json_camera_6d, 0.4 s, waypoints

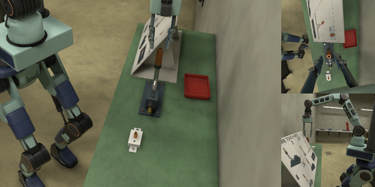R 69 -180 1099, -7 74 67, 100 6 4, 44. Base. Camera 828, 8 -73 -68
{"arm": {"position": [0.069, -0.180, 1.099], "rotation": [0.014, -0.675, 0.738, 0.997, 0.062, 0.039], "gripper": 0.044}, "base": [0.000, 0.000, 0.000]}

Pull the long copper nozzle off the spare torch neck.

{"arm": {"position": [0.071, -0.139, 1.133], "rotation": [0.013, -0.675, 0.737, 0.997, 0.062, 0.039], "gripper": 0.044}, "base": [0.000, 0.000, 0.000]}
